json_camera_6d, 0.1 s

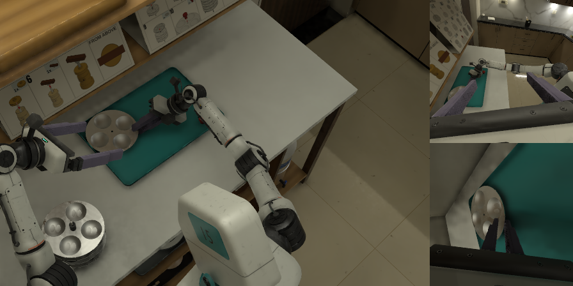R -260 -49 1979, -76 41 51, 64 32 69, 16. L -273 -6 1371, 64 -14 75, 72 47 -52, 128. Base. Camera 2466, 10 -52 -85
{"right": {"position": [-0.260, -0.049, 1.979], "rotation": [-0.116, -0.853, 0.508, 0.644, 0.325, 0.692], "gripper": 0.016}, "left": {"position": [-0.273, -0.006, 1.371], "rotation": [0.278, -0.872, -0.402, 0.716, 0.467, -0.519], "gripper": 0.128}, "base": [0.000, 0.000, 0.000]}

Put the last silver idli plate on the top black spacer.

{"right": {"position": [-0.268, -0.049, 1.978], "rotation": [-0.112, -0.854, 0.507, 0.630, 0.334, 0.701], "gripper": 0.016}, "left": {"position": [-0.272, -0.006, 1.371], "rotation": [0.278, -0.872, -0.402, 0.716, 0.467, -0.519], "gripper": 0.128}, "base": [0.000, 0.000, 0.000]}
